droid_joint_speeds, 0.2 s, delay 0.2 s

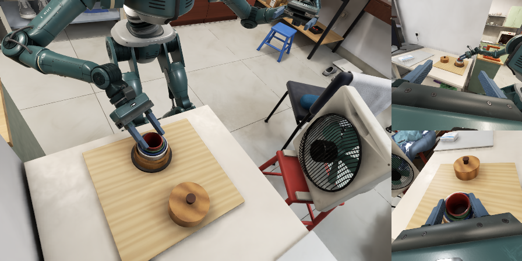R joints 12 57 -21 121 -141 47 23, 514 -258 103, 78 29 -55, 35 -94 0, 56. L joints 5 54 30 104 -45 83 -58, 390 333 325, 31 -95 -7, -95 -31 -10, 110. Torso joints 310. Base. Camera 858 -447 639, -45 46 -77, 53 83 19

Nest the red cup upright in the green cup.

[-0.02, -0.01, 0.00, -0.01, -0.01, -0.02, -0.01, 0.35, 0.00, 0.00, 0.00, 0.00, 0.00, 0.00, 0.00, 0.00, 0.000, 0.000, 0.000, 0.00]
